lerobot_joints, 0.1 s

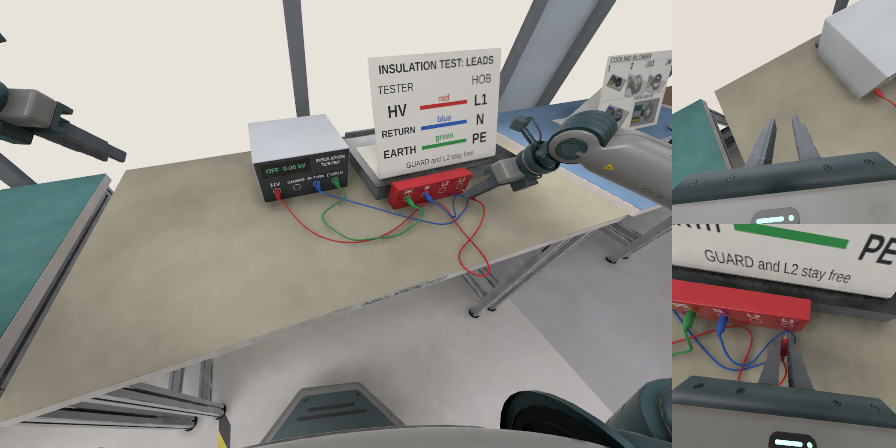R joints 70 78 -62 118 -103 72 27, 593 -445 48, 49 11 -87, 21 -98 0, 13. L joints 132 72 -114 110 -88 71 27, 622 435 203, 55 -11 -83, -19 -98 0, 30. Torso joints 579. Base. Camera 133 -8 454, 68 -7 -73, -10 -99 0
{"right_j1.pos": 70.0, "right_j2.pos": 78.4, "right_j3.pos": -62.2, "right_j4.pos": 117.6, "right_j5.pos": -103.2, "right_j6.pos": 71.9, "right_j7.pos": 27.2, "right_grip.pos": 10, "left_j1.pos": 132.5, "left_j2.pos": 71.9, "left_j3.pos": -114.0, "left_j4.pos": 110.2, "left_j5.pos": -87.7, "left_j6.pos": 70.7, "left_j7.pos": 27.2, "left_grip.pos": 23, "t1.pos": 579.0, "forward.pos": 0.0, "left.pos": 0.0, "turn_left.pos": 0.0}

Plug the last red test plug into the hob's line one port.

{"right_j1.pos": 70.2, "right_j2.pos": 77.5, "right_j3.pos": -62.1, "right_j4.pos": 116.6, "right_j5.pos": -103.0, "right_j6.pos": 72.1, "right_j7.pos": 26.3, "right_grip.pos": 0, "left_j1.pos": 132.5, "left_j2.pos": 71.9, "left_j3.pos": -114.0, "left_j4.pos": 110.2, "left_j5.pos": -87.7, "left_j6.pos": 70.7, "left_j7.pos": 27.2, "left_grip.pos": 23, "t1.pos": 579.0, "forward.pos": 0.1, "left.pos": 0.0, "turn_left.pos": 0.0}
